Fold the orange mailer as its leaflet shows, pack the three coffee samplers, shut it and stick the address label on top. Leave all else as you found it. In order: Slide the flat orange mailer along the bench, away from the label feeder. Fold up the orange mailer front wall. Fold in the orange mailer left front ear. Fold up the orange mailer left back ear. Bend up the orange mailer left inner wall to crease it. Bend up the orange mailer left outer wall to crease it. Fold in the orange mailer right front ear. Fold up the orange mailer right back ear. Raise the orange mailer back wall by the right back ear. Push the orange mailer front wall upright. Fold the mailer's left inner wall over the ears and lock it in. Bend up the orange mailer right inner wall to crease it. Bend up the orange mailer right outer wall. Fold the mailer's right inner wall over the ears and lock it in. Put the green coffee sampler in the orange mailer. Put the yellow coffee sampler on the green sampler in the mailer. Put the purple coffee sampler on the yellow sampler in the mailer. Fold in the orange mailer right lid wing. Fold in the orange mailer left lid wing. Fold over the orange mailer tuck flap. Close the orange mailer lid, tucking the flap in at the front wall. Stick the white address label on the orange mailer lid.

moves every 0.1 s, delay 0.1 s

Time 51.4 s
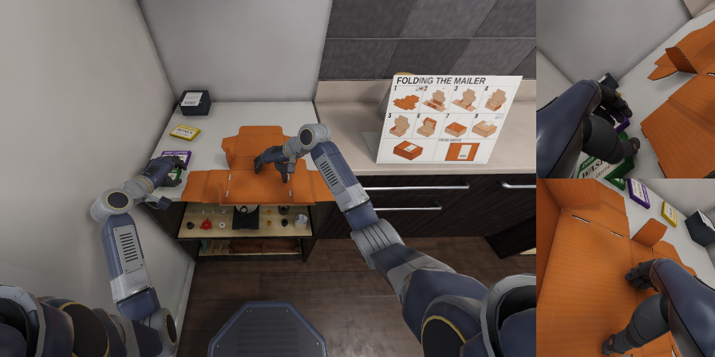C551 R503638364499600502409498542093t515493624i521601625m503600625r488601622l472601604e564618294 L426632360513585552479553418030t515476624i521431625m504430625r488430622l472428609e439637250

Rm500499502
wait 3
L501501501
Rt500508502m499498502
hold
hold
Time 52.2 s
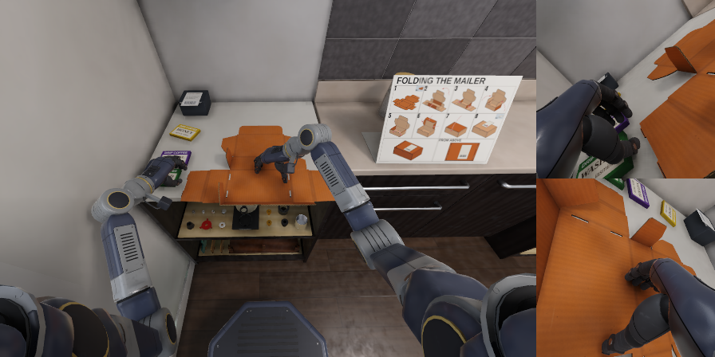C551 R503638364499600502410498543092t515493624i521601625m504601625r488601622l472601604e565618294 L426632360513585551479553418030t515476624i521431625m504430625r488430622l472428609e439637250

hold
L501505501
L501510501
L501511500
L502508500
Rt500507501m498498501 L505505501
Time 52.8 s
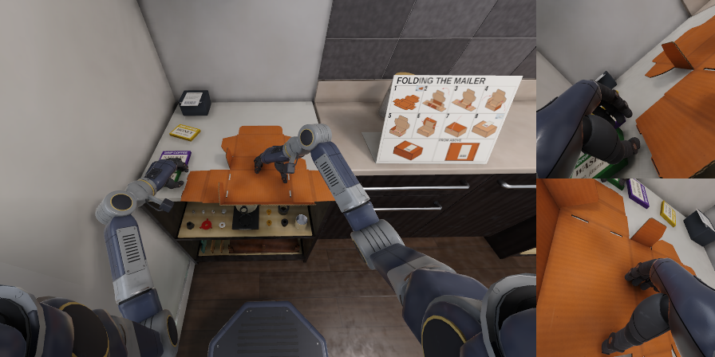C551 R503638364499600503410498543092t515493625i521601625m504601625r488601622l472601604e565618294 L427635360513585552479553418030t515475624i521431625m504430625r488430622l472428609e440637249

L510504501
R501514499 L511503501
L511502501t502504501
L510498501t503505501
Rt501507502 L509494501t506505501
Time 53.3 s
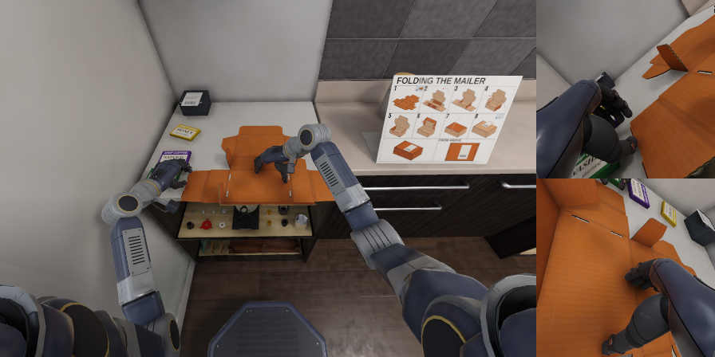C551 R503638364499600502410498543093t514493624i521601625m504600625r488601622l472601604e565618294 L430636360513585552480553418028t511473624i521431625m504430625r488430622l472428609e441637248

Rt501508502 L509490501t509504501
Rm499499502 L509488500t510501501
L510487500t512499501
L512487500t514497501
L512487500t516496500
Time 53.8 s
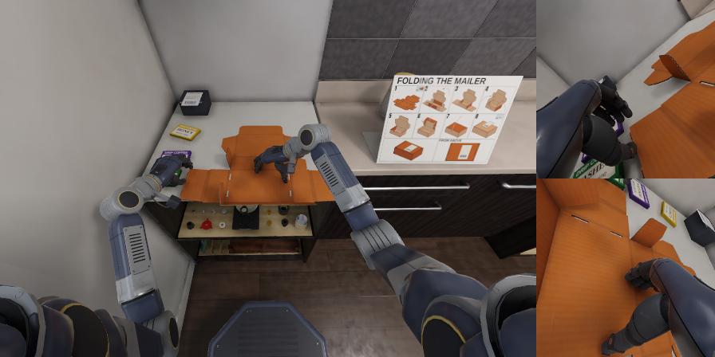C551 R503638364499600503410498543093t514492624i521601625m504600625r488601622l472601604e565618294 L432630360512585552479553418034t508480624i521431625m504430625r488430622l472428609e441637249

Rt502508502m499500502 L512487500t517495500
L515489500t518495499
L519491500t518495499
L523493501t518495499
Rt502507501 L526497502t518496500
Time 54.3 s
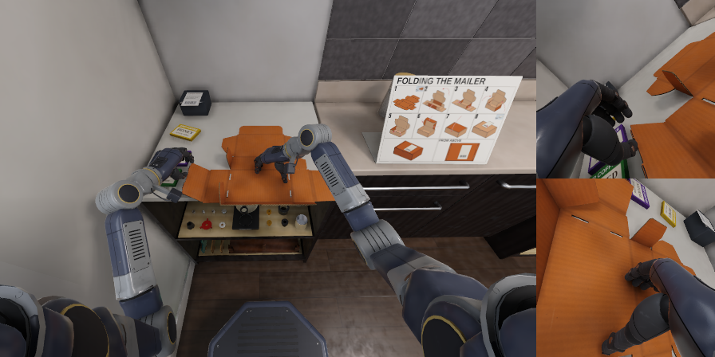C551 R504638364499600503410498543092t514493625i521601625m504600625r488601622l472601604e565618294 L436623360512585552479553418031t511476624i521431625m504430625r488430622l472428609e439636252

Rm500500502 L527503503t516499500
Rt502506501 L521502502t500502501
Rt502506501 L506491497t490503501
L491483491t488503501
Rm498499501 L483485481
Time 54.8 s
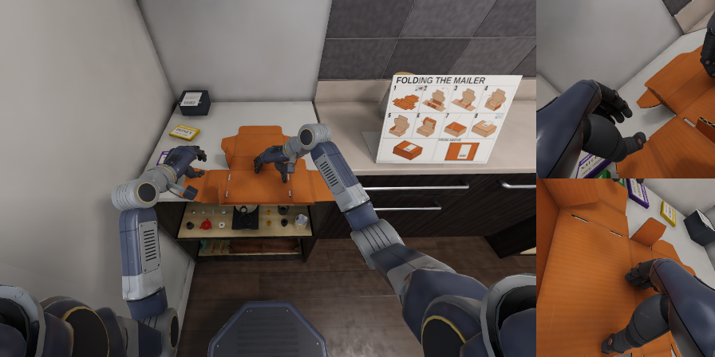C551 R503638364499600502410498543092t515494624i521601625m505601626r488601622l472601604e564618294 L445620360513585551479553418029t523474624i521431625m504430625r488430622l472428609e439637252

L483493472500502500500
Rt501506501 L493499462501507499500
L503503456503513499500
L514511460503516499500
L521519469503517498500
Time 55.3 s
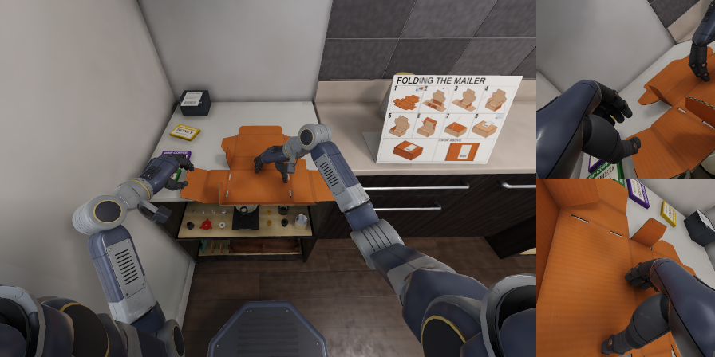C551 R503638364499600503410498543093t515493624i521601625m504600625r488601622l472601604e565618294 L441617342519583552472555422030t516476625i521431625m504430625r488430622l472428609e446638243

L521531484503518498500
L516540497503517498500
Rt502506502m498499501 L509536502502513498500
Rt502507502 L503526502501509499500
L501513502
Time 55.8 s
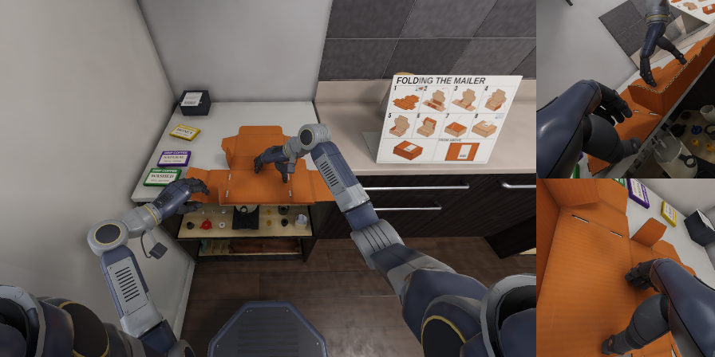C551 R503638364499600502410498543092t515493624i521601625m504600625r488601622l472601604e564618294 L450632334537579549452561437030t516476625i521431625m504430625r488430622l472428609e454637236

Rt502508502 L500504501500501500500
hold
hold
L498489499499497500500
R502514498 L494477499498494500500
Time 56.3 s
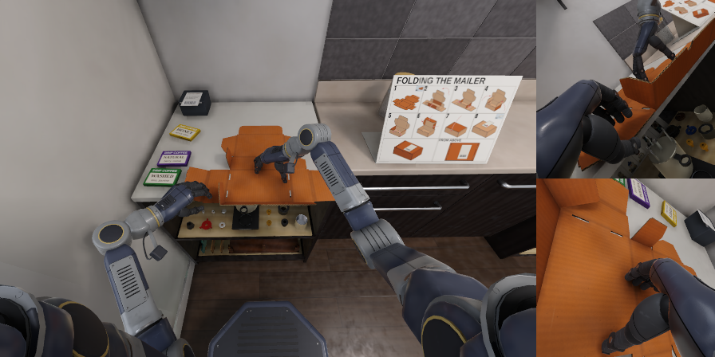C551 R503638364499600502410498543092t515494625i521601625m504601625r488601622l472601604e564618294 L450635334539579548450562439030t516476625i521431625m504430625r488430622l472428609e453637236

L487468504498492501500
Rm499499502 L480466512498490501500
R502514499t503506501 L474477524498489501500
Rt503505501 L470490534498489501500
Rm499498502 L468498539497488502500
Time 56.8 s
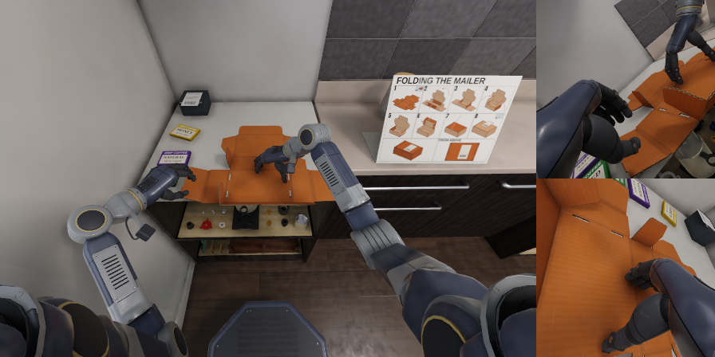C551 R503638364499600502410498543092t515494625i521601625m504601625r488601622l472601604e565618294 L439620342529581551461558429030t516476625i521431625m504430625r488430622l472428609e446638244

L470503539497488502500e476495521
Rt502505501 L476515535498489501500
Rt502504501 L483526528498489501500
L494528516499491502500
L502524505499493502500
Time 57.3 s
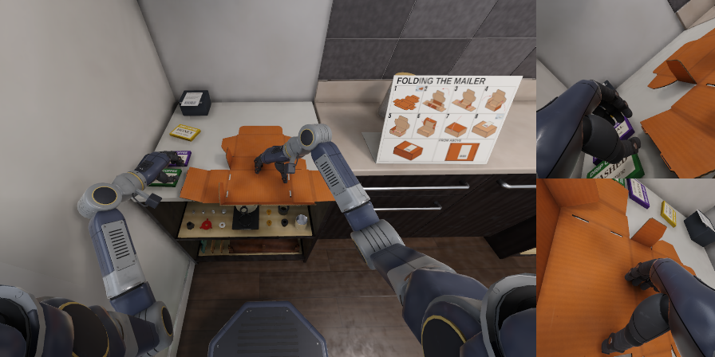C551 R504638364499600503410498543092t515494625i521601625m504601626r488601622l472601604e565618294 L426627359516584551476554419030t515476625i521431625m504430625r488430622l472428609e436636253

Rm499498501 L504515500
R502514498497500498500 L502506500
Rt502504501
Rm499498501
L501500500500501500500
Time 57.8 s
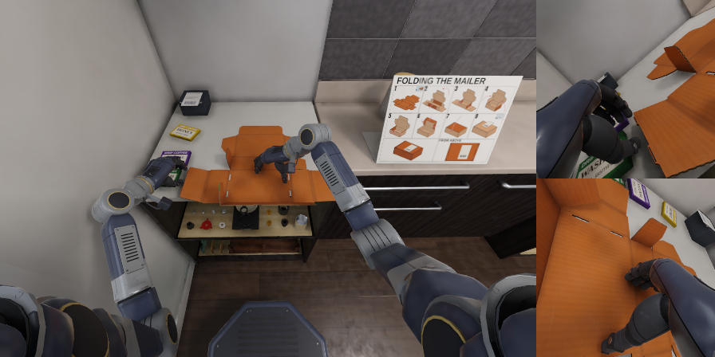C551 R503638364499600502409498542092t515494625i521601625m504601625r488601622l472601604e565618294 L426633360513585551479553418030t515476625i521431625m504430625r488430622l472428609e439637250

R501514498t501503500 L502502500502507499500
L503504500504513499500
L505504500504515498500
L508503499504516498500
L510501499504516498500
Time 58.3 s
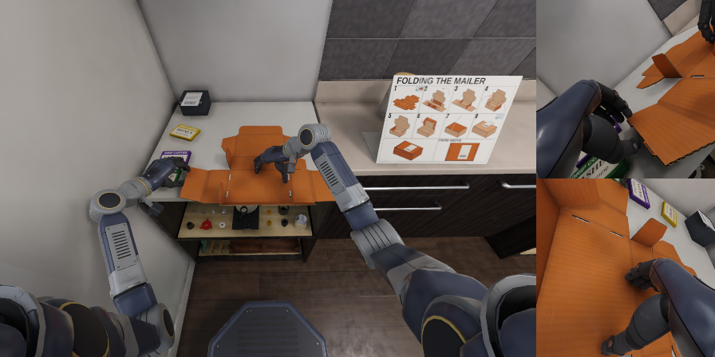C551 R503639364499600502409498542093t515492624i521601625m504600625r488601622l472601604e565618294 L429634360525582552465558426030t515476625i521431625m504430625r488430622l472428609e437636252

Rt501505502m499499502 L511498499504515498500
L510492499502513498500
L509486500500510499500
L510484500500506500500
Rt501505501 L512485500
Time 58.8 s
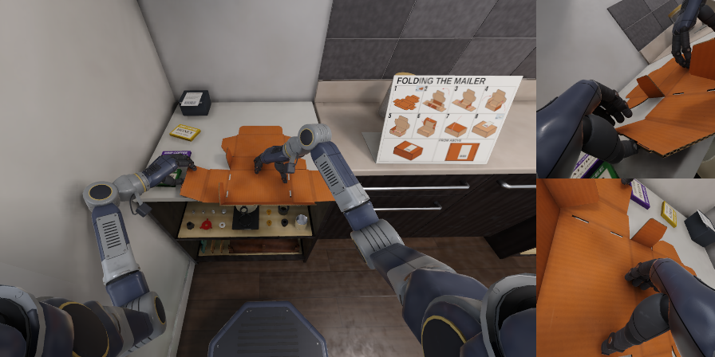C551 R503638364499600502409498542092t515493625i521601625m504600625r488601622l472601604e565618294 L434630359539579548451562439031t515476625i521431625m504430625r488430622l472428609e432634258

L514487500t500499500
Rm499500502 L515489500
L517491500
L518493501
L519496501t501498499
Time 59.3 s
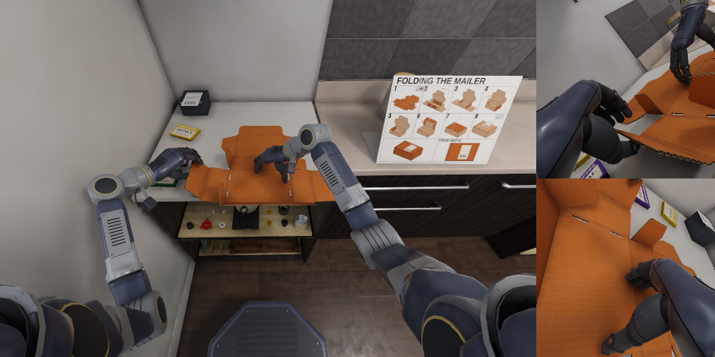C551 R503638364499600502409498542092t515493624i521601625m504600625r488601622l472601604e565618294 L442623359539579548450562439031t514477625i521431625m504430625r488430622l472428609e432634258

L517497500t502497499
L504489497t504495499
L489482491t506494500
L482483481
Rm499500502 L484490472t504497500
